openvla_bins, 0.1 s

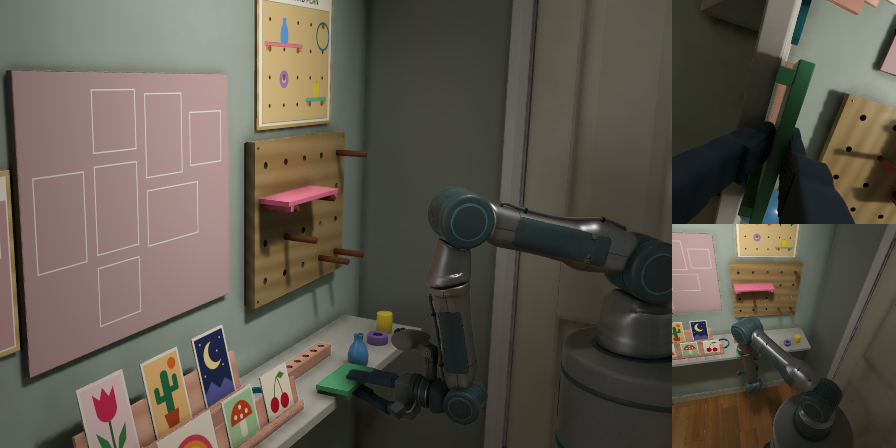R 39 332 1634, -89 -9 44, 1 -98 -19, 10. Base. Camera 665, 2 -98 -19

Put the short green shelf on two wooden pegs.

131 118 125 128 128 128 0 128 128 128
